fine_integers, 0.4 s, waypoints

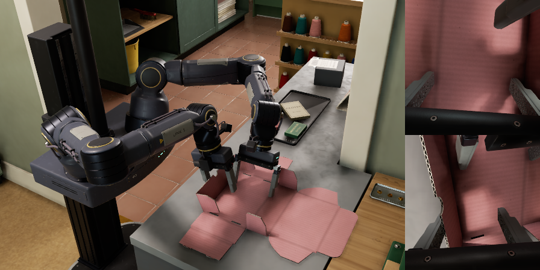R 468 -35 50, 26 0 -97, 97 0 26, 72. L 530 44 17, 1 -35 -94, -100 -2 0, 110. Base. Camera 1002 -901 888, -47 69 -55, 84 54 -4
46796,-3480,4993,20870,20812,2723,7226,53034,4370,1725,20476,-20133,3673,10994,0,0,0

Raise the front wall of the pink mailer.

48238,-3508,1193,22392,22326,-305,7184,52865,4263,525,20444,-20232,3597,11000,16,-17,1
